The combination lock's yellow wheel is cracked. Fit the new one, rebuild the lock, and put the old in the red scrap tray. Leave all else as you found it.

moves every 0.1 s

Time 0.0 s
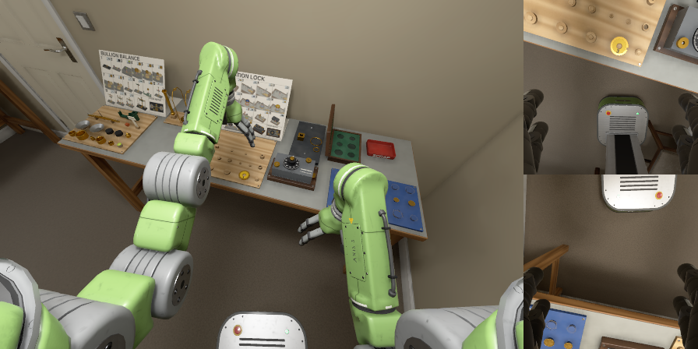C553 R549650307500600500400500502126t518426647i518574647m482574647r482426647e552615235 L475628381500600500600500498126t518574647i518426647m482426647r482574647e463583307

R500499499 L500499499
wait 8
L499500497
R500500500t500506500i500494500m500494500r500506500 L498503488
R500500501t500512500i500489500m500489500r500511500 L496507478
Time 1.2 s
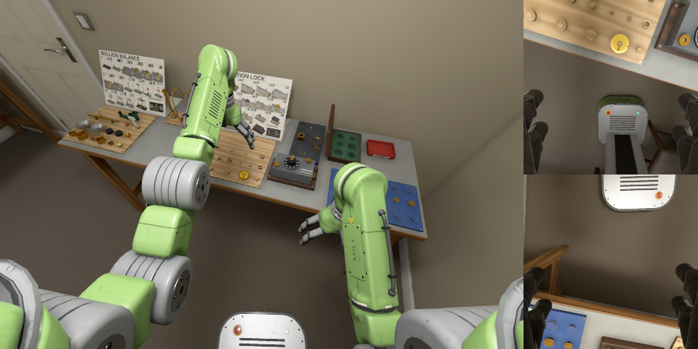C553 R549651307500600500400500502124t518430647i518570647m482570647r482430647e552615235 L475629378500600500600500498126t518574647i518426647m482426647r482574647e463585305

R500500501t500511500i500489500m500489500r500511500 L494512466
R501499502t500509499i500490499m500490499r500510499 L492515456
R501499503t500506500i500489500m500489500r500511500 L491517452
R501499504t500505500i500489500m500489500r500511500 L491518451e493525459
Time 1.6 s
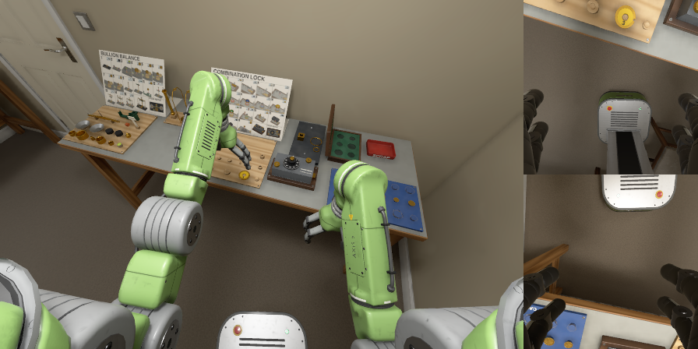C553 R549651309500600500400500502097t518442647i518555647m482555647r482445647e552615237 L472635361500600501600500498126t518574647i518426647m482426647r482574647e460594289

R502499504t500505500i500488500m500488500r500512500 L491519452e493528459
R502499505t500507500i500489497m500489497r500511497 L491519453e493530460
R501500504t500508500i500489492m500489492r500511492 L491518453
R501500504t500508500i500487486m500487486r500513486 L492519452
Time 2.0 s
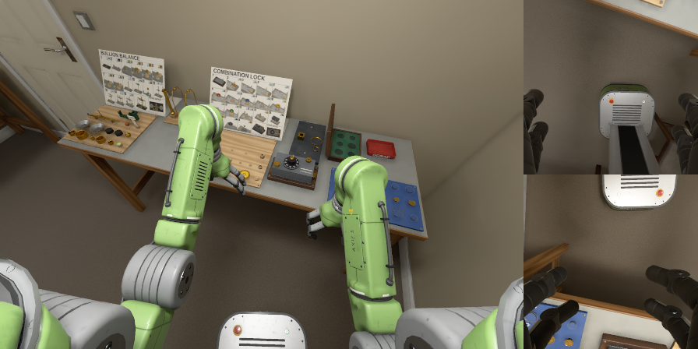C553 R550650311500600500400500502072t518451647i518539641m482539641r482461641e552615239 L468643340500600501600500498126t518574647i518426647m482426647r482574647e457606271

R502499504t500509496i500488487m500488487r500512487 L492520452
R502499503501500500500t500509493i500489492m500489492r500511492 L491519452
R501500503t500509490i500490497m500490497r500510497 L491517452
R501499504t500512487i500494499m500494499r500506499 L491517451
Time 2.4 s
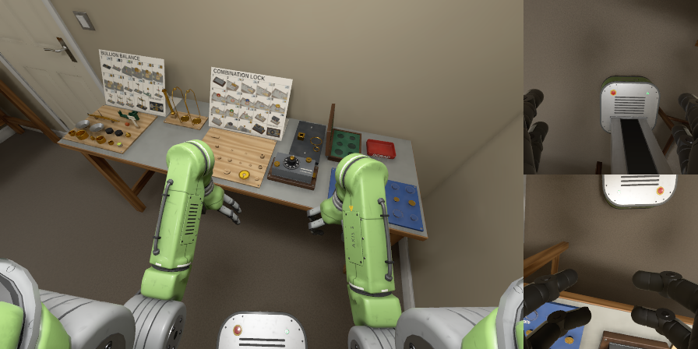C553 R550650313500600500400500502045t518464638i518525631m482525631r482475631e552615241 L465650320500600501600500498126t518574647i518426647m482426647r482574647e454615252

R502499504t500511491i500495500m500495500r500505500 L492519452
R502499504t500508495i500496500m500496500r500504500 L492519452
R501499504t500505499 L491519452
R501499504t500505500i500498500m500498500r500502500 L491519451
